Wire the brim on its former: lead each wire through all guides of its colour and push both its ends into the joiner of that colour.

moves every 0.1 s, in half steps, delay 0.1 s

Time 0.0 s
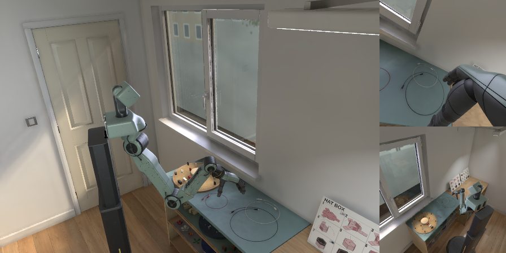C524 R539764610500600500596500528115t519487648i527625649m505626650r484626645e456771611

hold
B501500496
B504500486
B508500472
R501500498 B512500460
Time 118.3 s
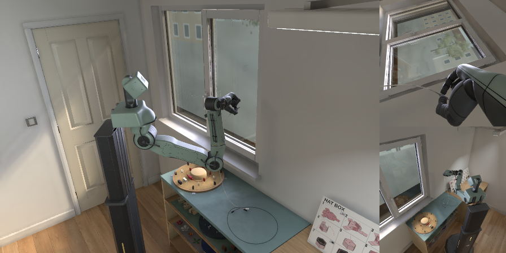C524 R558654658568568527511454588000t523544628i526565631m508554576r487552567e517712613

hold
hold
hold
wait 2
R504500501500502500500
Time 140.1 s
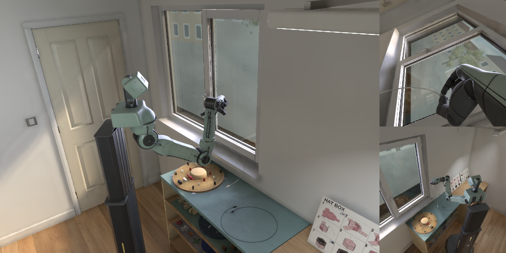C524 R543676711552576540494457590000t522544629i525565632m508554576r487552567e502727652

R425500479505458497500
R423498474505456495500
R425500471505456495500
R426500469505460497500
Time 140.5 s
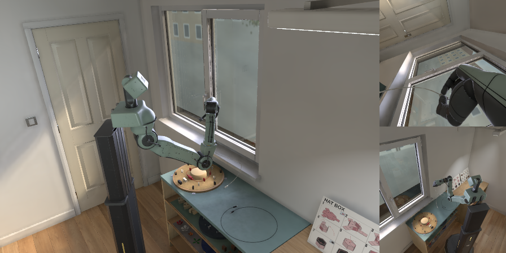C524 R526676708540572557464455582000t522544629i525565632m508554576r487552567e502730645

R437500470505466497500
R449500476503472497500
R463502484501478498500
R479502491500486500500
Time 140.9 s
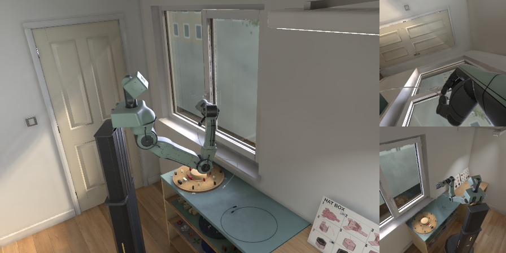C524 R512675702527568568443454568000t522544629i525565632m508554576r487552567e502732639

R491500496
hold
hold
hold
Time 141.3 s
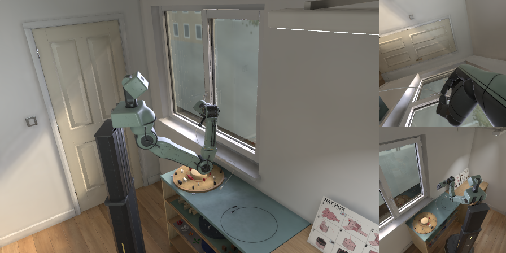C524 R509676701523568570439454564000t522544629i525565632m508554576r487552567e502732639

hold
hold
R500504500
R500508500
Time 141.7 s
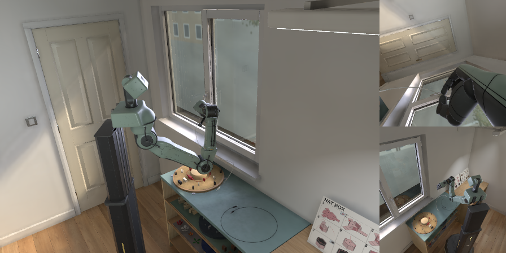C524 R508676701522568570439454564000t522544629i525565632m508554576r487552567e502732639

R500514500
R500518500
R500524500
R500530500
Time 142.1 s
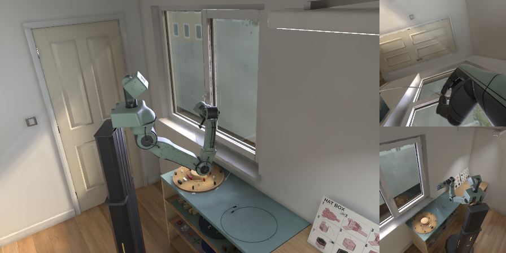C524 R509679701522568570439454564000t522544629i525565632m508554576r487552567e500734638

R500534500
R500536500
R501538498498500500500
R501540498496500501500
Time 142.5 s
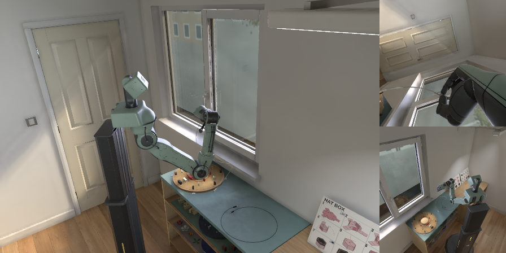C524 R509686702522568570439454564000t522544629i525565632m508554576r487552567e495740637

R503546497494500501500
R505552497495500503500
R507556496493502504500
R509562496491502504500
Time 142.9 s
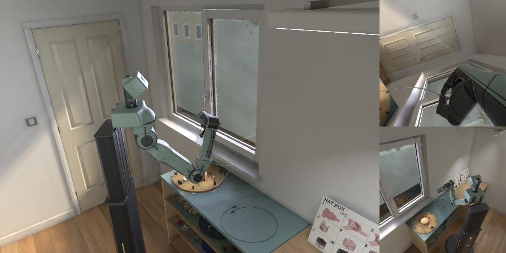C524 R509696701521570568439455566000t522544629i525565632m508554576r487552567e489746635

R509570496489500505500
R509576494489502505500
R509582494489502505500
R511586493489502505500
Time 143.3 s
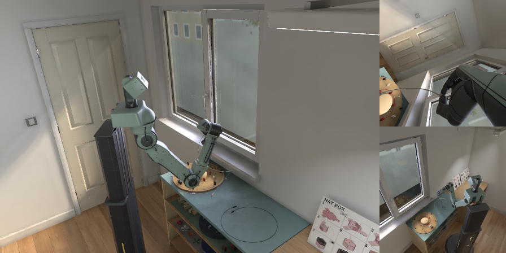C524 R511712700519576562442458569000t522544629i525565632m508554576r487552567e481753633

R511586493487502505500
R511586493487502505500
R511588495489502505500
R511590495487502505500
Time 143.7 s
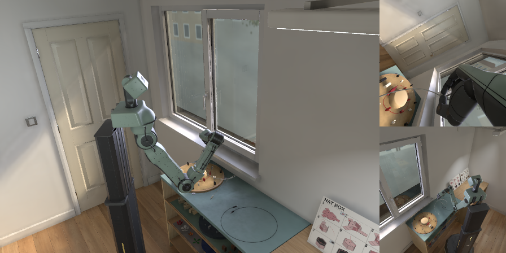C524 R513729698517581556444461573000t522544629i525565632m508554576r487552567e471759631

R511588493487502505500
R511586493489502505500
R511588493487502505500
R511588495487502505500
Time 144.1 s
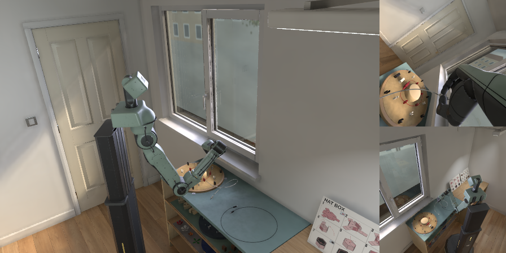C524 R516752696513587548447465577000t522544629i525565632m508554576r487552567e463763629

R513586495489502505500
R511588493489502505500
R511588493487502505500
R511586495487502505500
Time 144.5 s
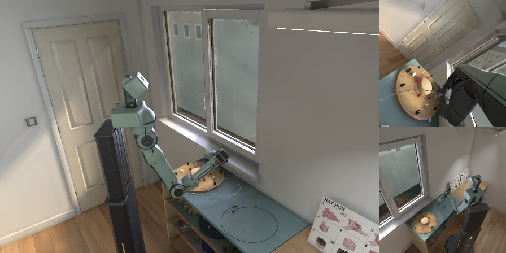C524 R518772695509591540449470581000t522544629i525565632m508554576r487552567e459765628

R511586495489502505500
R511588493489500505500
R511588493487502505500
R511588495486502503500
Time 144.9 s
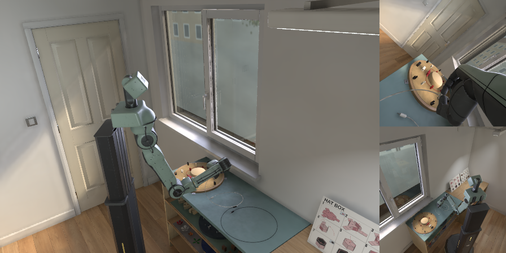C524 R521792693505595531451475584000t522544629i525565632m508554576r487552567e458765628

R513588495488502503500
R513586493489502505500
R511584493489502505500
R511580495488502503500
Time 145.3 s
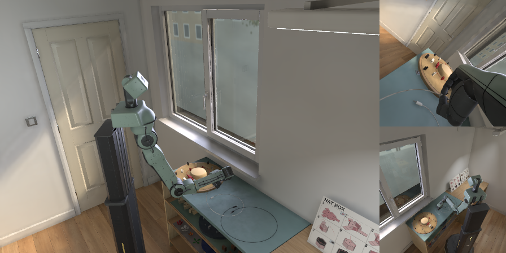C524 R523810692501597523453480586000t522544629i525565632m508554576r487552568e460764629

R511572495488502503500
R511562495489502505500
R509550496491502504500
R507538496492500502500
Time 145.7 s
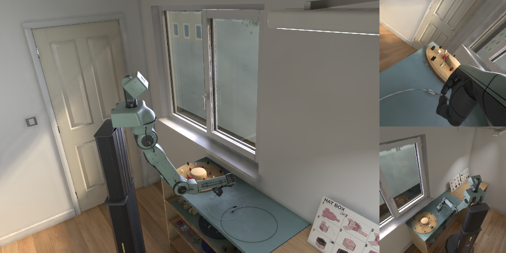C524 R525829690497599514455486588000t522544629i525565632m508554576r487552567e465762631

R503526497
R502512500498500500500
R502504500498502500500
R500502500
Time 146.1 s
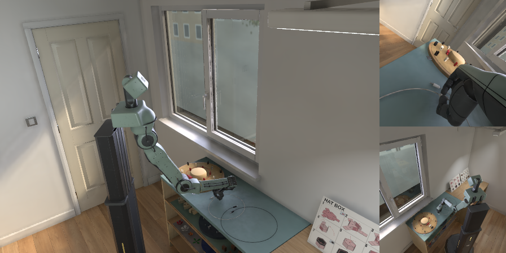C524 R526835689495599510455489589000t522544629i525565632m508554576r487552567e469760632

hold
hold
hold
R510504498
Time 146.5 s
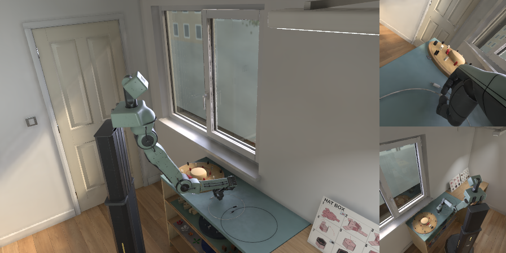C524 R526835689495599510456489589000t522544629i525565632m508554576r487552567e469760632

R518510498
R522512497
R522514497
R514514499
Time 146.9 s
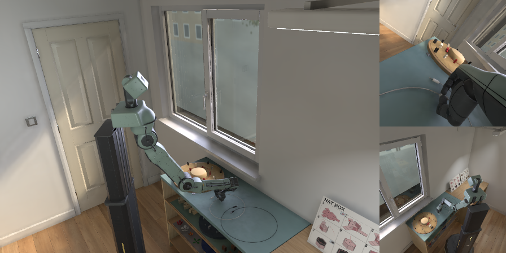C524 R530838688495599510456489589000t522544629i525565632m508554576r487552567e473758633

R504512501
R500508500
hold
hold
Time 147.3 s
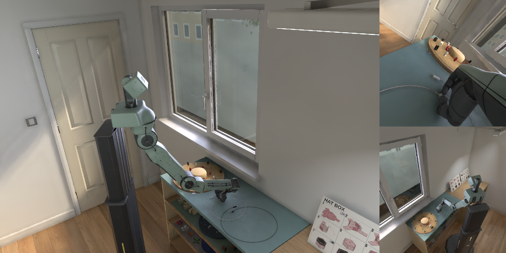C524 R531840688495599510456489589000t522544628i525565631m508554576r487552567e476756634

Rt501508496i502492496
Rt500499500i500499500
Ri500501500
hold
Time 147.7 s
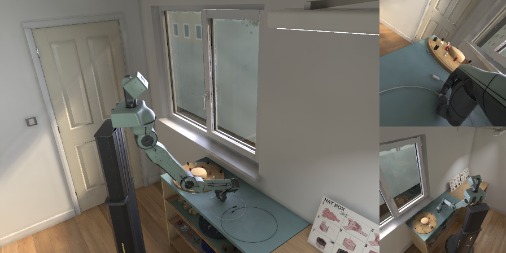C524 R531840688495599510456489589000t522543628i525565632m508554576r487552567e476756634

Rt500499500i500501500
Rt500498500i500501500
Rt500495500i499505500m500500501r500500501
Rt500490502i498511499m500499506r500498505
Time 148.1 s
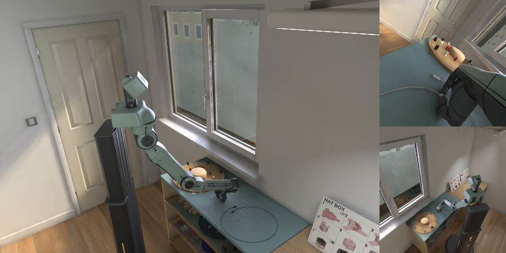C524 R531840688495599510456489589000t522541628i525567632m508554576r487552568e476756634

Rt501490502m500499507r500497508
Rt501492500i500504499m499500507r500497508
Rt501495500m499500507r500499506
Rm500499506r500500504
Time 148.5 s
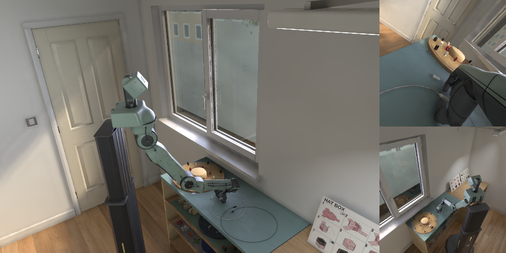C524 R531840688495599509456489589014t522532628i524577630m508553584r487548576e476756634

Rt500499499i500499500m500500503
Rt500499500m500500502
Rt500501500
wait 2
R500492500t500501500
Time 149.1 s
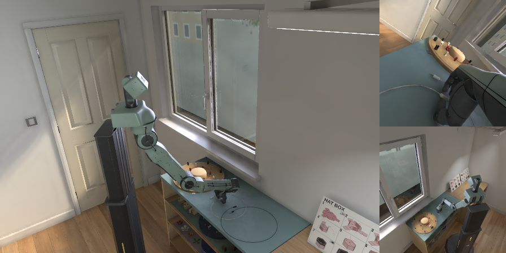C524 R531840688495599509456489589013t522533627i524576630m508553589r487549579e476756634

R500482500t500501501
R500470500t500502501
R500460500t500503501
R500460500500508500500t500503500
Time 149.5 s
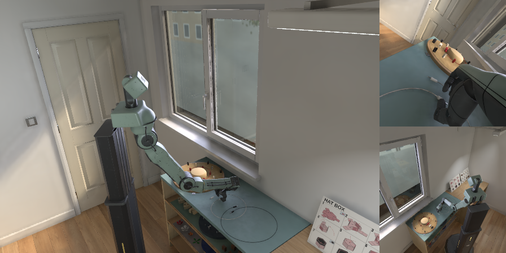C524 R531835688495599510456489589011t522534629i524576630m508553589r487549579e474757633

R498468499500520500500
R498480499500534500500
R498490499500548500500
R495498497500554500500
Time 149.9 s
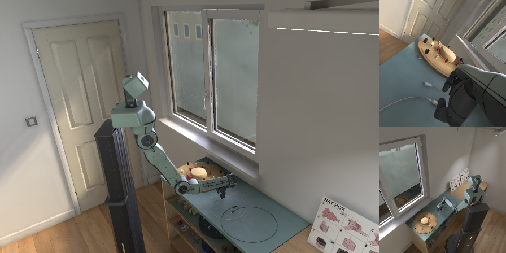C524 R531829688497599510474490596009t523537628i524576630m508553589r487549579e466761630

R495502497502558500500
R496502499502558500500
R496502499500558500500
R498502499500560498500
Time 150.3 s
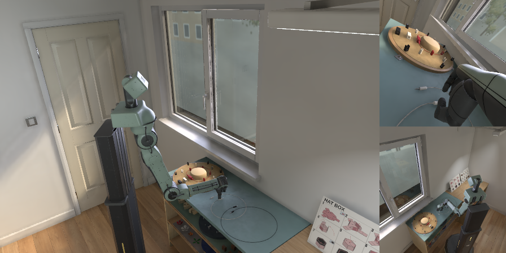C524 R530829688501599510517489598009t522537628i524576630m508553589r487549579e450768626

R496500499500558498500
R496500499500554498500
R496502499500552498500
R498502499500550498500
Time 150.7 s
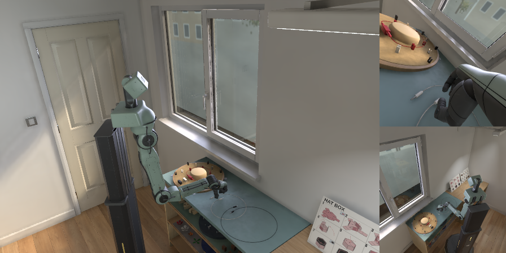C524 R530829687505599509553490584009t522537628i524576630m508553589r487549579e436770622

R498500500500546498500
R496500501500544500500
R496502499500544500500
R498502499500542500500
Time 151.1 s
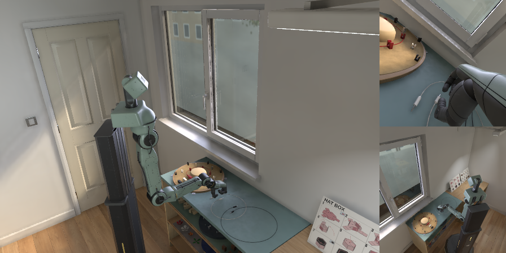C524 R529829687508599506582490556009t522537628i524576630m508553589r487549579e429771620

R498500500500542500500
R498500500500544500500
R498500500500546498500
R498500500500548498500
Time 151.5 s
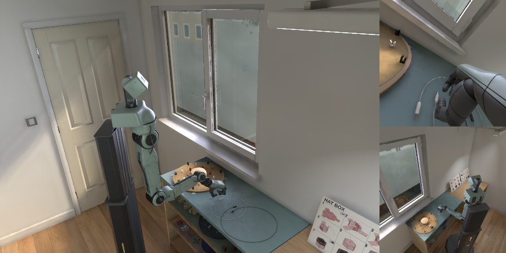C524 R529829687510599503596490526009t522537628i524576630m508553589r487549579e427771620

R498500499500552500500
R500502498499556502500
R500500500498556500500
R498500500500558500500
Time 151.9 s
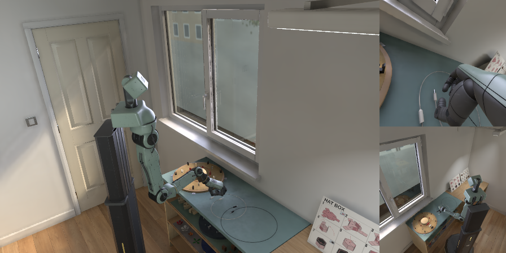C524 R529829686511599499598489486009t522537628i524576630m508553589r487549579e431771624

R498502500500560502500
R498502500499560502500
R498500500499558502500
R500500498499558502500
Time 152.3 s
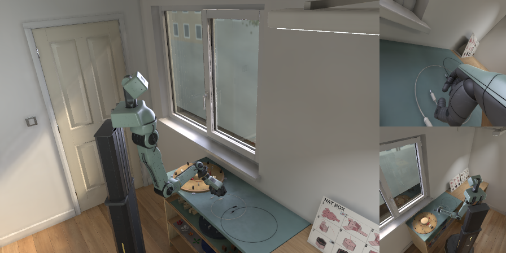C524 R528829686510599495586489449009t522537628i524576630m508553589r487549579e439769635

R498500499499556502500
R498500500499546502500
R500500500499532502500
R500500498500518502500
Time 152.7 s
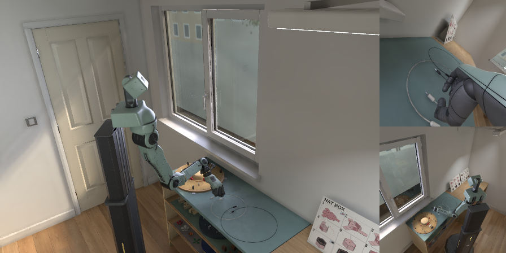C524 R528829686507599491556489418009t522537628i524576630m508553589r487549579e448764647

R500502498500508502500
hold
hold
hold
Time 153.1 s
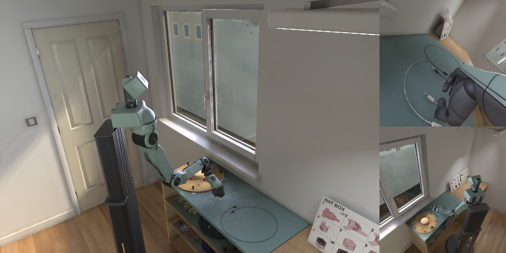C524 R528829685506599491551489415009t522537628i524576630m508553589r487549579e451763649

hold
R505510503500504500500
R507522504500508500500
R512530505500512500500
R514536505500512500500
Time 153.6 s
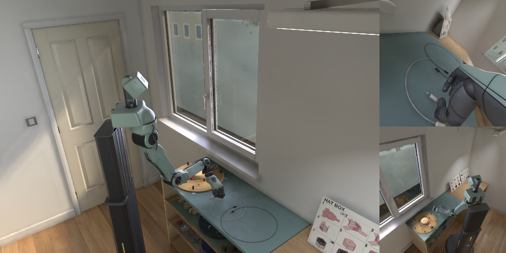C524 R529833686505599491548489413009t522537628i524576630m508553589r487549579e453761651

R509532504500508500500
R502524501
R500518500
R500514500
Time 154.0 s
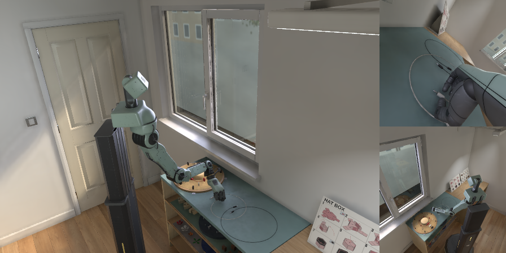C524 R530839687504599490543489411009t522537628i524576630m508553589r487549579e457758656

hold
Rt500500501
hold
R500504498
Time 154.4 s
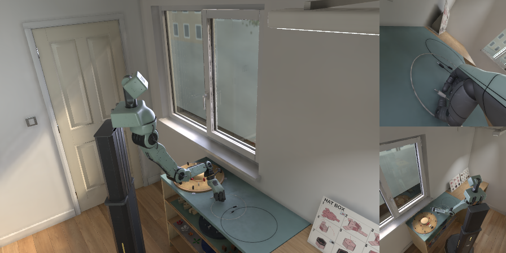C524 R530840687505599491543489411008t522538628i524576630m508553589r487549579e458757657

Rt500499502
Rt500500501i500498500
Rt500503501i500495500
hold
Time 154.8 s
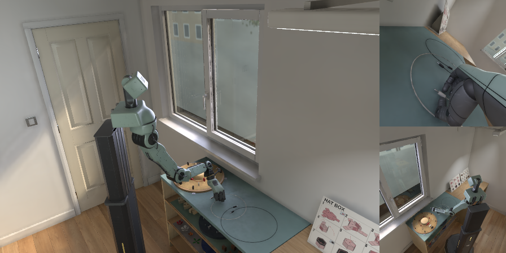C524 R530840687505599491543490411007t522538628i524575631m508553589r487549579e458757657

Ri500495500
Ri500495500
Rt500502501i500495500
Rt500502501i501495500
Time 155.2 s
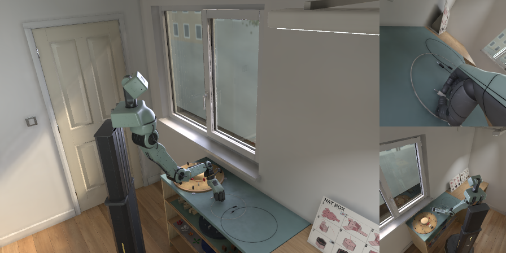C524 R530840687505599491543490411000t522541628i524569631m508553589r487549579e458757657

Rt500503501i501495500
Rt500499500i500499499
Rt500502499i500498498m500500498r500500498
Rt501502499m500500496r500500496
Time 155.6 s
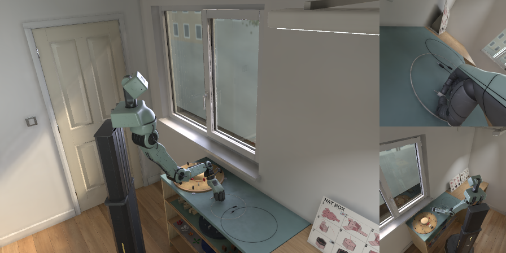C524 R530840687505599491543490411000t522542628i525566631m508553589r487549579e458757657

Rt501503499i501496498
Rm500500496r500500497
Rm500500496r500500497
Rm500500496r500500497
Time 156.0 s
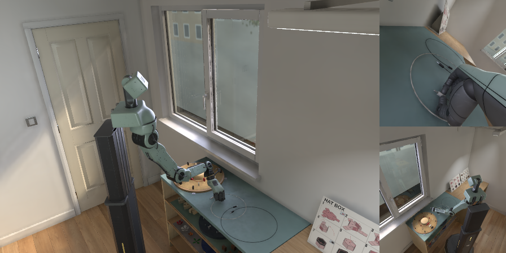C524 R530840687505599491543489411000t522542627i525565630m508553585r487549575e458757657

Ri500497499m500500496r500501497
R501496498
R501488498m500501497r500501498
R500490500
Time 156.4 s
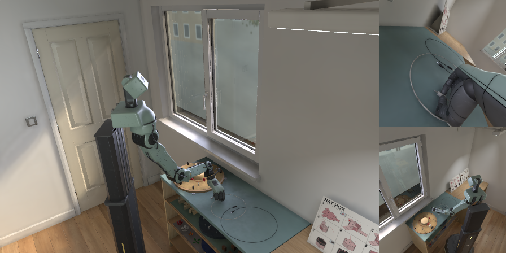C524 R530840687504599490543489411000t522542628i525565631m508553580r487549571e458758656

Rt500504499r500501498
hold
hold
hold
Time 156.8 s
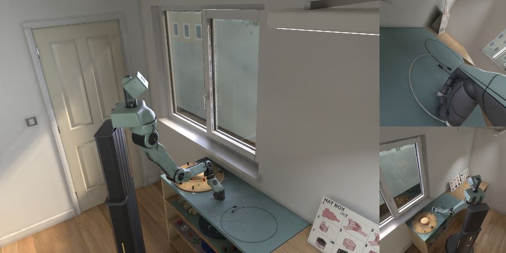C524 R530839687505599490543489411000t522543628i525565631m508554578r487551569e457758656

R500482500t501505498i501495497m500500501r500500501
R500464500t502510496i502490495m500499501
R500452500t502515493i503485491
R500448498t502515492m500500499r500501499
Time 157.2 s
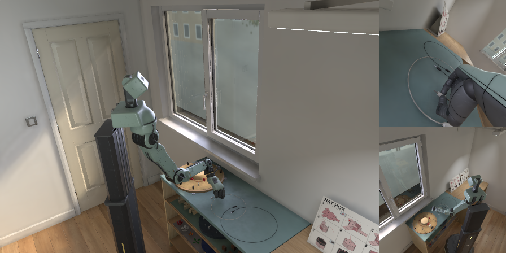C524 R530833687505599490544489411000t522543628i525565631m508553579r487551570e456759655

R500452500t502516492i503484490m500501498r500501498
R500462500m500501498
R500480500
hold
